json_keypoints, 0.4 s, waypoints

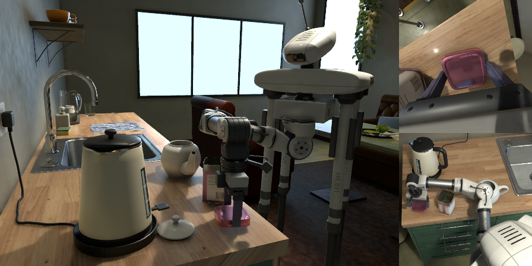R 764 -9 33, 0 0 -100, 74 67 0, 89. Camera 1408 317 400, -81 -55 -21, -56 83 2
{"arm": {"points": [763.3, -8.7, 152.5, 723.5, -45.5, 32.5, 804.2, 27.1, 32.6]}}

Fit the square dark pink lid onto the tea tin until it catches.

{"arm": {"points": [744.9, 6.8, 240.4, 708.8, -26.8, 120.4, 782.0, 39.2, 120.4]}}
